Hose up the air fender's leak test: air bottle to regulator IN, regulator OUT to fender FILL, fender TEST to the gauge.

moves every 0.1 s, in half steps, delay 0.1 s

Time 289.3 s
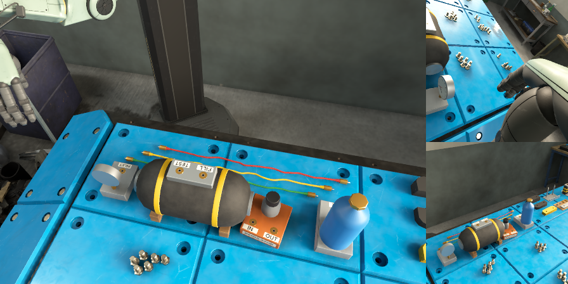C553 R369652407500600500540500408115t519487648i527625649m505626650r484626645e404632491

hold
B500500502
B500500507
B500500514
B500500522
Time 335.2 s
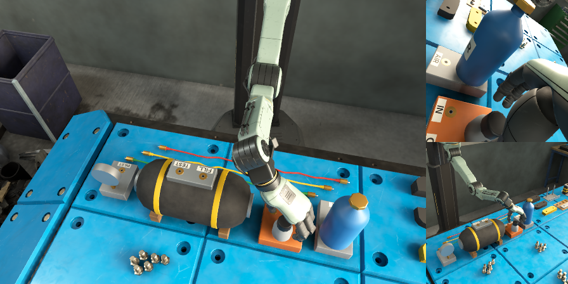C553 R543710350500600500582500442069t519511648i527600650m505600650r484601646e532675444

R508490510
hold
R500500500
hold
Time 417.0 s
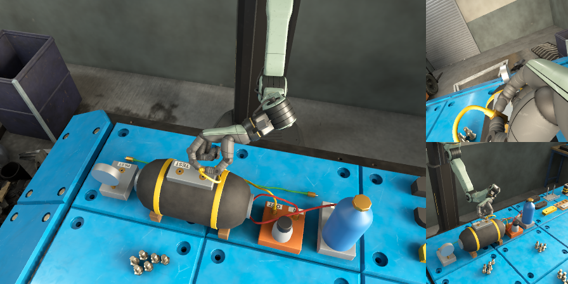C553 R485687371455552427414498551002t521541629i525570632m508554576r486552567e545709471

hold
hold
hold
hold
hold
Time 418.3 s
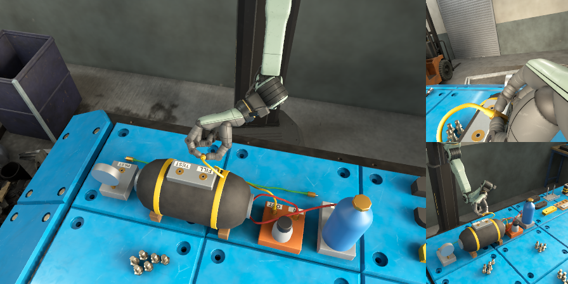C553 R485686382469567433405479523002t521541629i525570632m508554576r486552567e543714478

R498514554535464515500
R496516556535464515500
R496516554538464513500
R496516554538464513500
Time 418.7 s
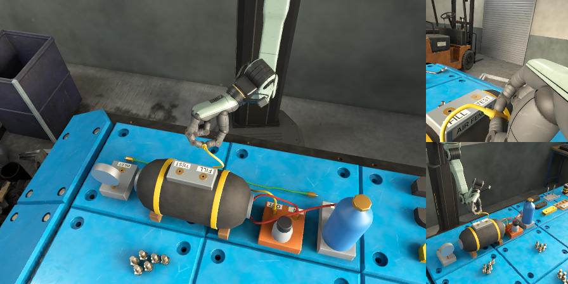C553 R485690395478581446406467488002t521541629i525570632m508554576r486552567e540719487

R496520554538464513500
R496526554536464513500
R492534554536464513500
R488542552538464513500
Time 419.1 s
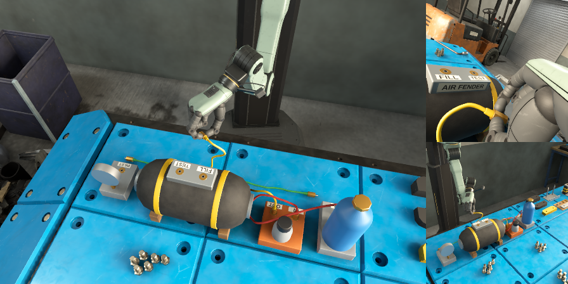C553 R484696407481592465418465454002t521541629i525570632m508554576r486552567e536722494

R486548552538464513500
R486554552538464513500
R486556552538464513500
R484558551536464513500
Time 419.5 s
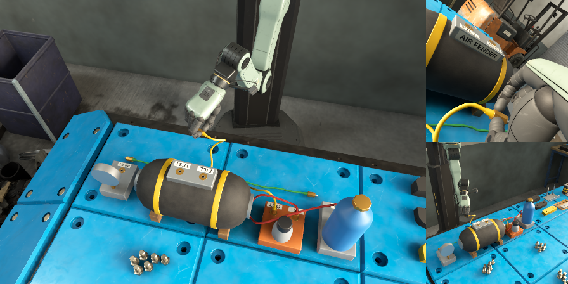C553 R481707420478596486439475425002t521541629i525570632m508554576r486552567e534724501

R484560549534464513500
R482558545532464513500
R477556539526460513500
R471554533518456511500
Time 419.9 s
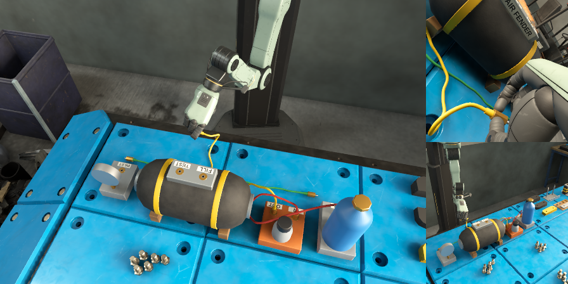C553 R477720431469595502465491407002t521541629i525570632m508554576r486552567e535727509

R463554525510452506500
R455552518504450504500
R452548512500450504500
R452542504498450504500
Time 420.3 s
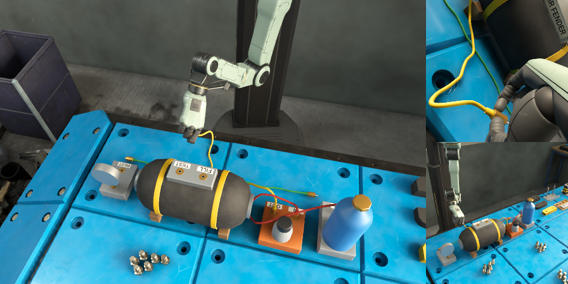C553 R468732436464593496502496400002t521541629i525570632m508554576r486552567e534728516

R452530494500448504500
R453520484500448504500
R451512478498448504500
R451510476498450502500
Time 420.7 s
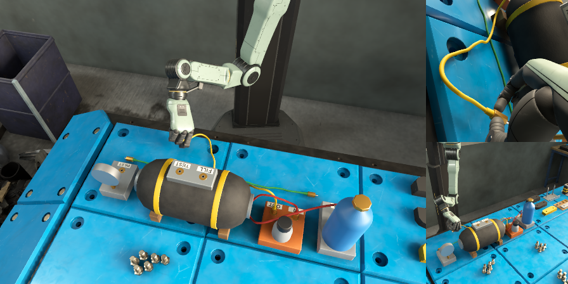C553 R457738433466592481541496409002t521541629i525570632m508554576r486552567e524726514

R455510478498456502500
R463510481500464502500
R474512485500478502500
R484512489500490502500
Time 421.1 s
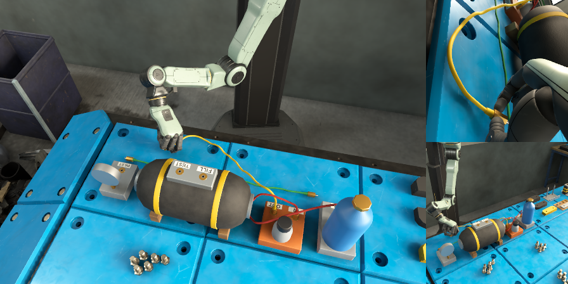C553 R448740428473592471567496426002t521541629i525570632m508554576r486552567e509718508

R492510494500496502500
R496508498
hold
hold
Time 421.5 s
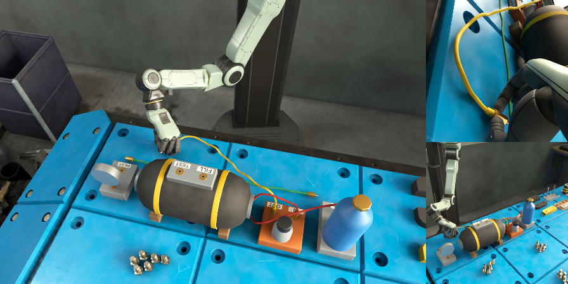C553 R446742427473592470569496428002t521541629i525570632m508554576r486552567e506717506

hold
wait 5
R500504498
Rt503517490i503484490
R500504500t503516491i502485491
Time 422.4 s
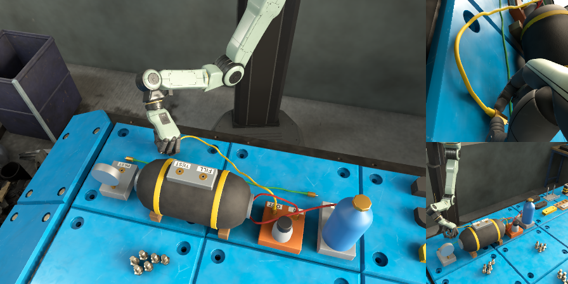C553 R446743427473592470569496428002t521541629i525570632m508554576r486552567e506717506

R500506500t502512494i502489494
Rt501504498i501496498
Rt500499500i501500500
Ri500501500
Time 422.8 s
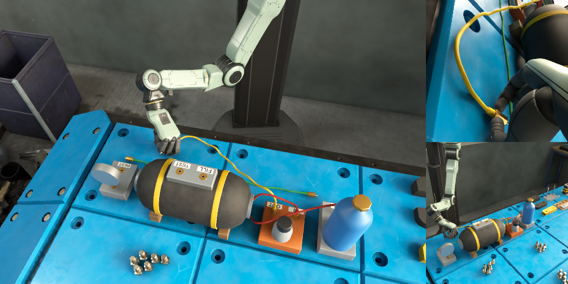C553 R446743427473591470569496428002t521541628i525570632m508554576r486552567e506717506

Rt500499500
Ri500501500
Rt500497500i500503500
Rt500494500i499509499m500499504r500498504
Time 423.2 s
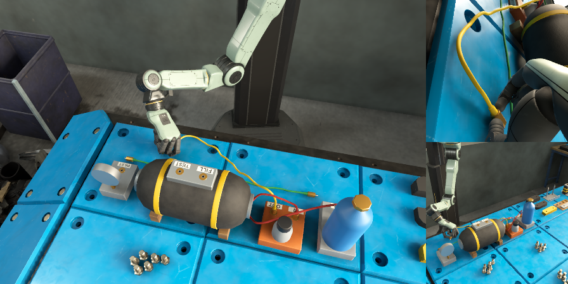C553 R446743427473591470569496428006t521538629i525572632m508554576r486552567e506717506

Rt501492501i499509499m500498508r500497507
Rt501495500i499508499m500498509r500497509
Rt500499499i499501499m500499508r500499507
Rt500501499i499498499m500500506r500500505
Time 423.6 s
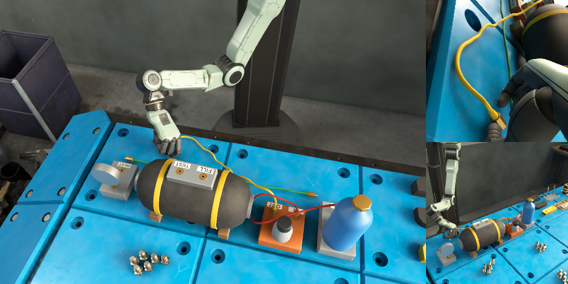C553 R446744427473591470569496428016t522531629i524581631m508552584r486548575e507717506

Ri500497500r500500503
Rr500500502
hold
Rr500500501
R500492500
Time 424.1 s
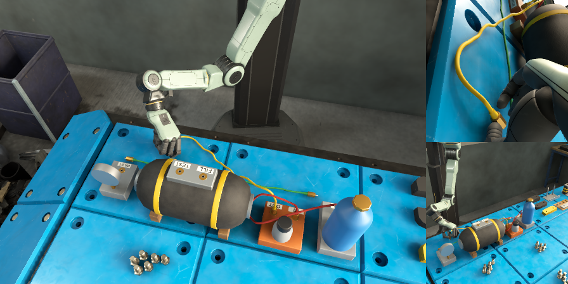C553 R446743427473591470569496428014t522532628i523579631m508552589r486549579e507717506

R500484500
R500476502500506500500
R498470504500514498500t500501500
R496466508502526498500t500502500
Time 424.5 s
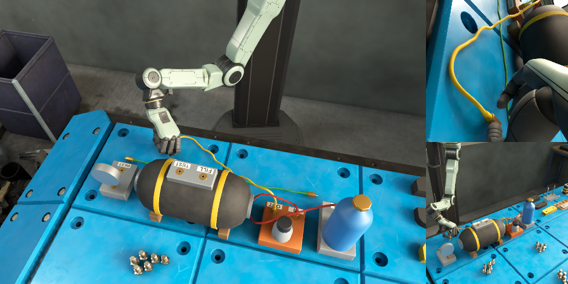C553 R446740427473591470568496426014t522532628i523578631m508552589r486548580e506717506

R494468512502538496500
R496478510502534496500
R496484506502524498500
R498492502500512500500
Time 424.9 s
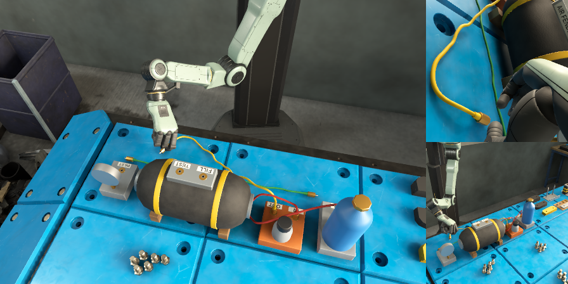C553 R445734429469593478549496413012t522534628i523578631m508552589r486548580e509718507

R498498500500504500500
hold
R500500500
hold
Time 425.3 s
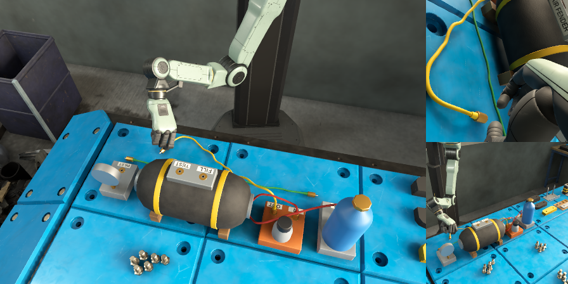C553 R445733430468593481544496410012t522534628i523578631m508552589r486548580e509719507

hold
R500498502502504498500
R500498502504512494500
R502494500506522490500
R502490500510530486500
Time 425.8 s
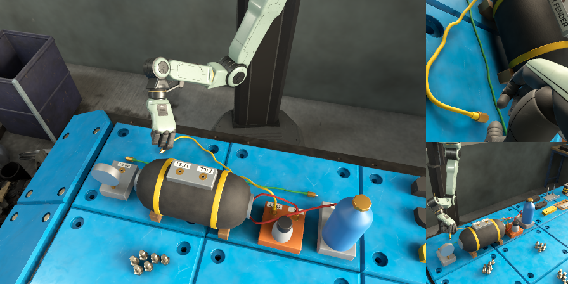C553 R445733430470594485538497407012t522534628i523578631m508552589r486548580e509718507

R502488500513538480500
R502490502513542478500
R500490502513546480500
R502492502513546482500
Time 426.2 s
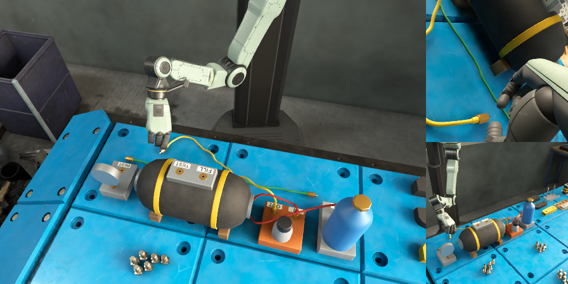C553 R445731431482598501508502400012t522534628i523578631m508552589r486548580e508717504

R502492502511546484500
R502494504509548484500
R502496504506550486500
R502496504506550488500
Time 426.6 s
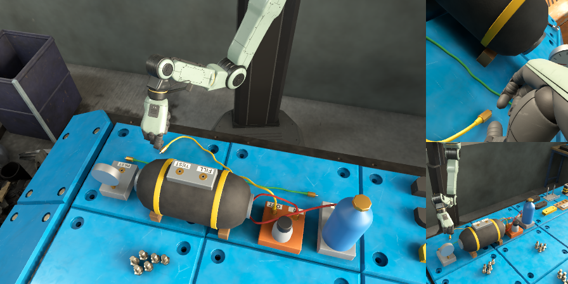C553 R446729432498599512473511404012t522534628i523578631m508552589r486548580e508716501

R504498502504548492500
R504498502502548494500
R504500504502550494500
R504500504502550494500
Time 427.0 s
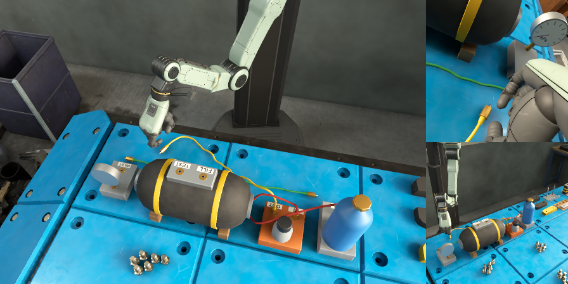C553 R448729433509599513440516422012t522534628i523578631m508552589r486548580e510716499

R504500502500550498500
R502500502498550500500
R504502504496550502500
R504504504494550504500
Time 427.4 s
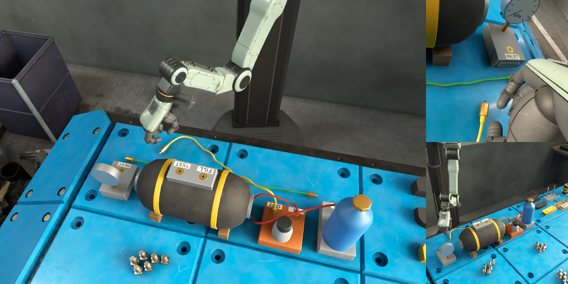C553 R448729434516599507415517451012t522534628i523578631m508552589r486548580e513717497

R506506504492550504500
R506506502492550506500
R504506502490550508500
R504508502488548510500
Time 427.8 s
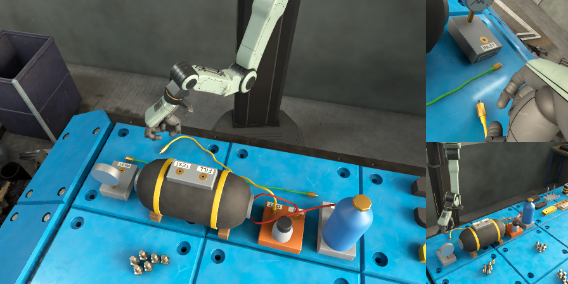C553 R449730434512599495402512486012t522534628i523578631m508552589r486548580e518719498

R506508502488546512500
R506510504486548512500
R506510502484546513500
R506512502483544515500
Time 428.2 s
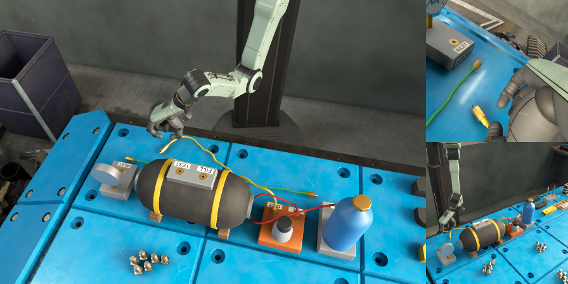C553 R450732434499598481403504522012t522534628i523578631m508552589r486548580e524721500

R504514502481544517500
R504516502479542517500
R504516500481536515500
R504514500486532514500
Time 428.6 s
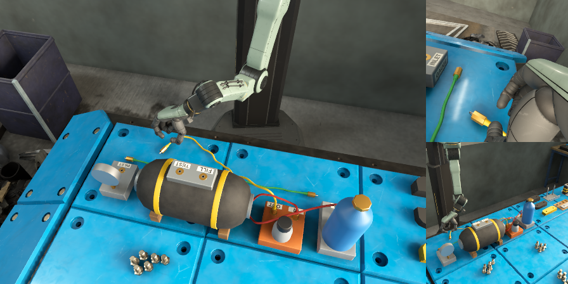C553 R450735434479593470415497552012t522534628i523578631m508552589r486548580e530724502

R502510500490524512500
R502506500494514508500
R502502500496506502500
hold
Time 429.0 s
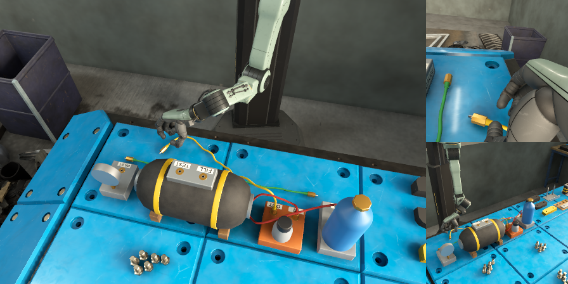C553 R450737434468589468424496565012t522534628i523578631m508552589r486548580e533725503

R500500500500500500500
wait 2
R494506496500498500500
R490512490500496500500
R486520486500494500500
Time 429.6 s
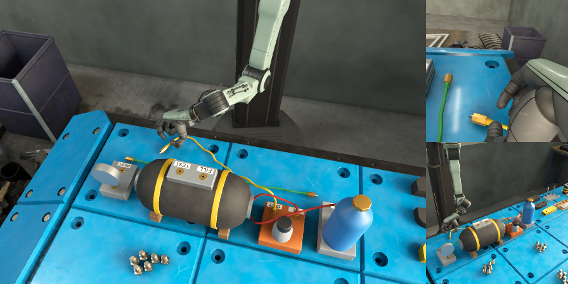C553 R450737434468589467424496565012t522534628i523578631m508552589r486548580e533725503

R483526481500494500500
R486526486500496500500
R494522494
R498518498
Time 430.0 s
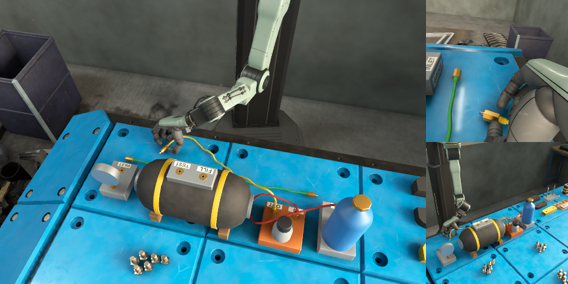C553 R446742430469589467422496562012t522534628i523578631m508552589r486548580e532724502

R500510500
hold
Rt500500501
R500504500i500498500
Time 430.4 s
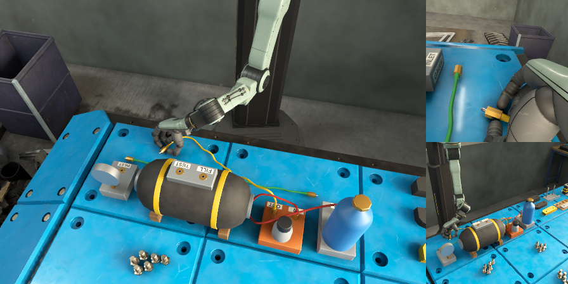C553 R446744430469589466421496562012t523534628i523578631m508552589r486548580e532725503

Rt500504501i501495500
hold
Ri500495500
Rt499502500i500495500
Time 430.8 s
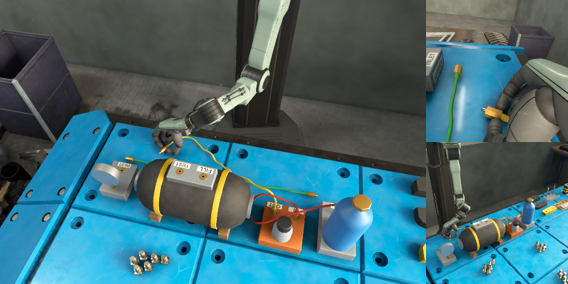C553 R446744430469589466421496562006t523538628i524574631m508552589r486548580e532725503

Ri501495500
Rt499497500i500499499
Rt499502499i501495498m500500499r500500499
Rt500507497i501491496m500500496r500500496
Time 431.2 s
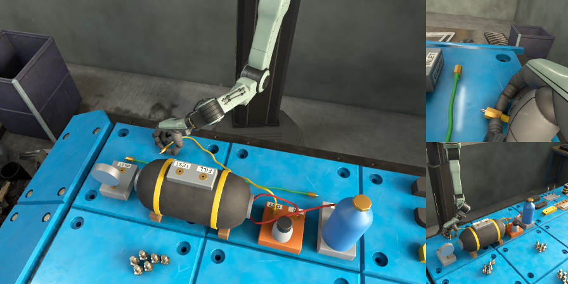C553 R446745430469589466421496562005t523538628i524571631m508552589r486548580e532725503

Rt500510496i502489495
Rm500500496r500500496
Rt500510496m500500496r500500497
Rm500500496r500500497
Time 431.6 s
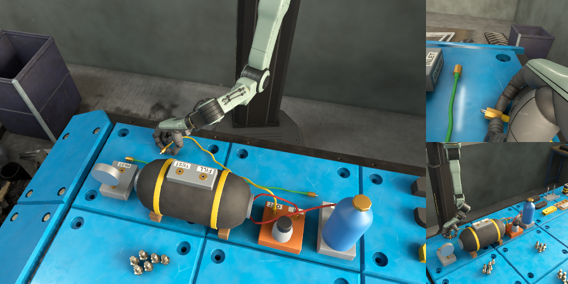C553 R446745430469589466421496562002t523539627i524569630m508552584r486549575e532725503

Rm500500496r500501497
Rm500500496r500501497
Rt501511496i502489494m500500496r500501497
R500498500t501514494i503486492r500501497
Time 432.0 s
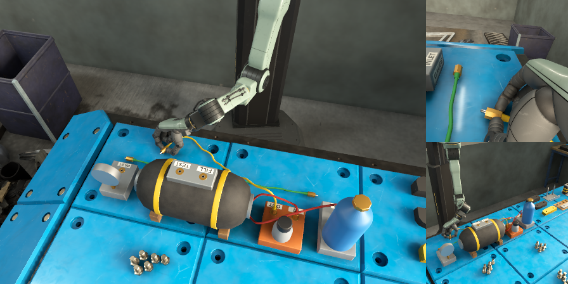C553 R446745430469589466421496562002t523540627i524569630m508552579r486550571e532725503

R502490500500498500500t501515494i503485492m500501498r500501497
R502480498500494500500t501514495i502486493m500501498r500501498
R502474498502486498500t501509496i500490495m500501498r500501498
R504474496502474498500t501507498i500493497m500501499r500501499
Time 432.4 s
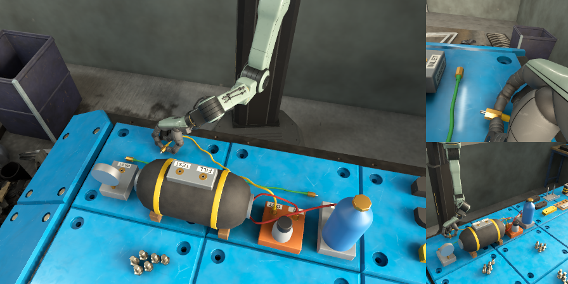C553 R447742430471589466419496559002t522540628i525569631m508553576r486551568e532725503

R506476494504464498500t502507497
R508480492504454496500
R510484488506448494500
R510486488506446496500t501508496i501492495
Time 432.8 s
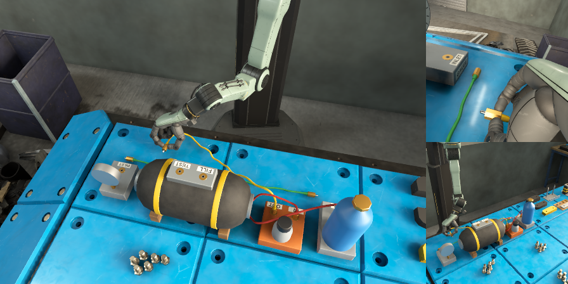C553 R449737428484591462405497532003t523539628i525569631m508554575r486552567e532726506

R512486488506444496500t501507497i501492496
R516486491508444498500t501509496i501491495
R516486491508446500500t501511495i502490494
R520486493510448502500t501512495i502488494
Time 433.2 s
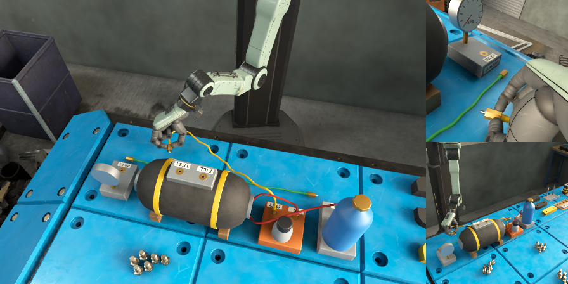C553 R453734425502594465401498490003t523539628i524569631m508554575r486552567e530726509

R522486493512446504500t502514494i503487493
R524486493512446506500t502513494i503488493
R522486493512446506500i503487493
R524486493512446506500t502515493i501485492
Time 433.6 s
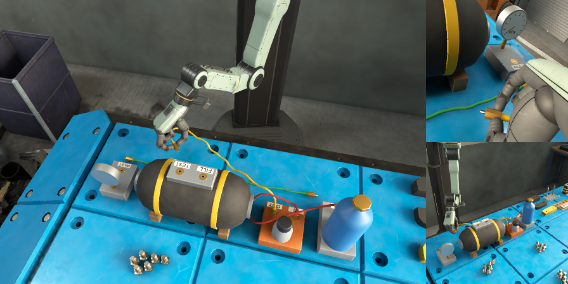C553 R458731424510597476413497451002t523540628i526569631m508554575r486552567e527725509

R526484491512448506500t502516492i501485491
R528482491512450510500
R530482491510450514500
R534480491509450518500t502514493i502486492
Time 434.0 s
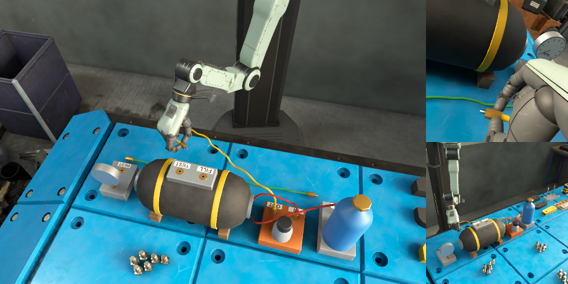C553 R464728423509599490439497420002t523540628i526569631m508554575r486552567e523723505

R536478493509452522500t502512494i501488493
R536476491507452524500t501508497i499492496m500500499r500501499
R538478491507452524500t501507497i498493496
R538478491507452524500
